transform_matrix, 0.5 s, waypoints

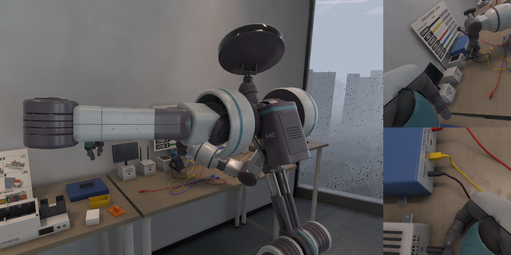R 839 -61 831, 60 48 -64, -12 -73 -67, 0, tips 24 45 134, 29 65 136, 9 56 79. L 599 486 1086, 15 -10 -98, -60 78 -17, 9, tips 21 -37 153, 23 -79 155, 9 -54 93. Base. Camera -573 737 1425, 81 -55 -18, -56 -83 0
right matrix: 0.788 -0.121 0.604 0.839 -0.482 -0.733 0.481 -0.061 0.384 -0.670 -0.636 0.831; gripper: 0.000; thumb: 0.024 0.045 0.134; index: 0.029 0.065 0.136; middle: 0.009 0.056 0.079
left matrix: -0.786 -0.600 0.150 0.599 -0.616 0.781 -0.101 0.486 -0.057 -0.171 -0.984 1.086; gripper: 0.009; thumb: 0.021 -0.037 0.153; index: 0.023 -0.079 0.155; middle: 0.009 -0.054 0.093
base: 0.000 0.000 0.000

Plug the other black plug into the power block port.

right matrix: 0.788 -0.121 0.604 0.841 -0.481 -0.733 0.480 -0.060 0.384 -0.669 -0.636 0.826; thumb: 0.025 0.051 0.131; index: 0.029 0.059 0.132
left matrix: -0.786 -0.600 0.149 0.599 -0.616 0.781 -0.100 0.486 -0.056 -0.171 -0.984 1.086; thumb: 0.022 -0.037 0.153
